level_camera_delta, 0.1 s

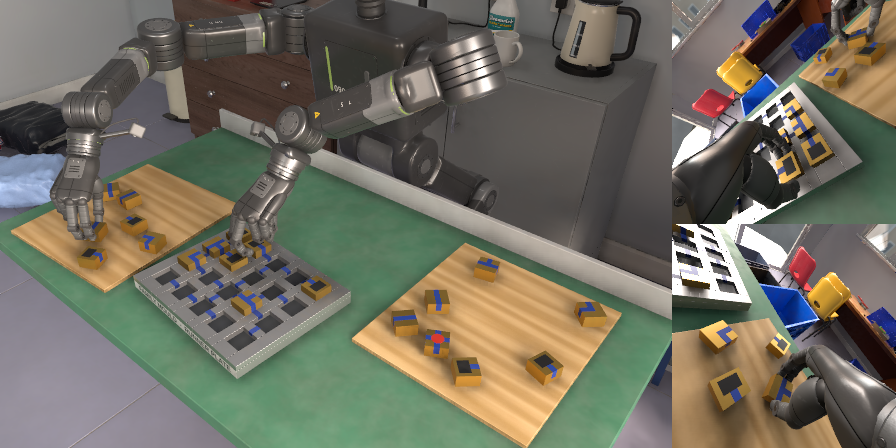R -467 673 970, 0 100 0, -13 0 -99, 30, tips 15 25 124, 23 70 125, 7 70 125, -10 41 61, -21 40 55. L -144 659 900, -1 100 -1, 71 1 71, 38, tips 15 -18 124, 24 -73 126, 7 -70 124, -10 -43 56, -22 -42 51. Base. Camera 704, 0 57 82, 100 0 0

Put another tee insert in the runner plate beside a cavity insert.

R500500500500500500485t502522493i499487497m499488496r500500498l500501498 L499500499501500499504t500500500i500500500m500491502r500500500l501500500 B500500500
